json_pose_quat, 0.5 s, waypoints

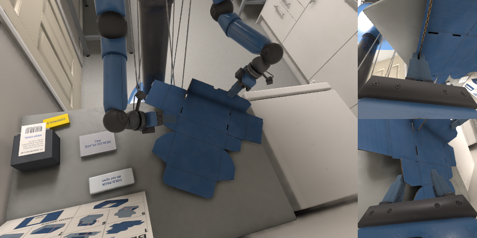R 512 -118 76, -16 80 -58, 40 59 70, 60. L 456 193 92, -1 -37 -93, 84 -51 20, 2. Base. Camera 886 -272 756, -46 26 -85, 30 95 12
{"right": {"position": [0.512, -0.118, 0.076], "rotation": [0.166, -0.149, -0.876, -0.428], "gripper": 0.060}, "left": {"position": [0.456, 0.193, 0.092], "rotation": [0.166, 0.865, 0.465, -0.093], "gripper": 0.002}, "base": [0.000, 0.000, 0.000]}

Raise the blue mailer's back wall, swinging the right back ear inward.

{"right": {"position": [0.513, -0.117, 0.076], "rotation": [0.168, -0.148, -0.876, -0.427], "gripper": 0.000}, "left": {"position": [0.457, 0.193, 0.092], "rotation": [0.167, 0.863, 0.468, -0.090], "gripper": 0.001}}
